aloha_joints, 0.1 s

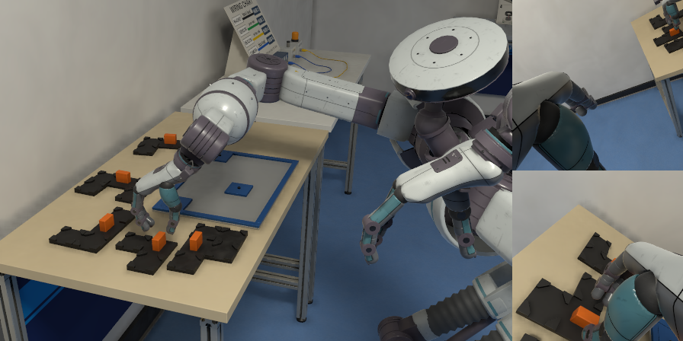R joints 137 22 -96 100 63 -90 96, 798 50 69, 0 0 -100, 96 -30 0, 39, tips 21 26 153, 29 86 155, 6 85 154. L joints -36 68 130 131 110 -101 24, 329 503 306, 0 0 -100, -100 0 0, 119, tips 21 14 152, 30 -130 154, 6 -130 154. Torso joints 281. Base. Camera 573 1221 761, 0 -91 -42, -100 0 2
[-0.630, 1.191, 2.263, 2.286, 1.917, -1.770, 0.413, 1.00, 0.021, 0.014, 0.152, 0.030, -0.130, 0.154, 0.006, -0.130, 0.154, 2.394, 0.388, -1.673, 1.746, 1.101, -1.565, 1.668, 0.33, 0.021, 0.026, 0.153, 0.029, 0.086, 0.155, 0.006, 0.085, 0.154, 0.281, 0.000, 0.000, 0.000]

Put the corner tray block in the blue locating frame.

[-0.630, 1.191, 2.263, 2.286, 1.917, -1.770, 0.413, 1.00, 0.021, 0.014, 0.152, 0.030, -0.130, 0.154, 0.006, -0.130, 0.154, 2.378, 0.379, -1.679, 1.743, 1.086, -1.560, 1.677, 0.25, 0.022, 0.031, 0.153, 0.029, 0.081, 0.155, 0.006, 0.080, 0.154, 0.281, 0.000, 0.000, 0.000]
